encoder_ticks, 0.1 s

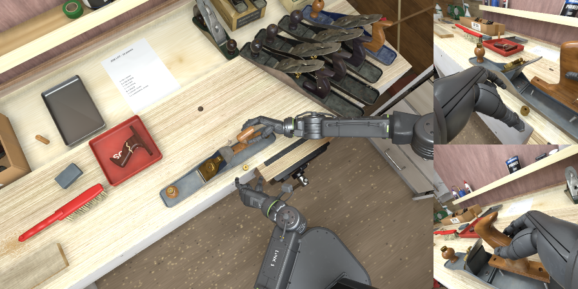R joints 68 17 -100 55 47 11 103, 668 48 116, 4 91 -41, 100 -1 8, 17, tips 14 27 106, 17 57 107, 2 56 104, -10 74 103, -23 80 90. L joints 33 34 -63 104 -12 -73 141, 566 123 68, 61 -42 -67, -56 -83 0, 45, tips 12 2 105, 13 -75 106, 5 -37 63, -8 -34 56, -18 -33 51. Torso joints 880. Base. Camera 476 300 968, 26 -17 -95, -59 -81 -1
2822,2238,905,2674,2584,2172,3221,17,14,27,106,17,57,107,2,56,104,-10,74,103,-23,80,90,2420,2434,1326,3235,1910,1213,3650,45,12,2,105,13,-75,106,5,-37,63,-8,-34,56,-18,-33,51,880,0,0,2048

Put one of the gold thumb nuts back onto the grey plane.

2804,2239,921,2678,2574,2165,3191,2,15,53,96,17,46,104,3,44,99,-10,74,103,-23,80,90,2420,2435,1326,3236,1910,1212,3650,35,12,-5,104,13,-65,106,5,-37,63,-8,-34,56,-18,-33,51,880,0,0,2048
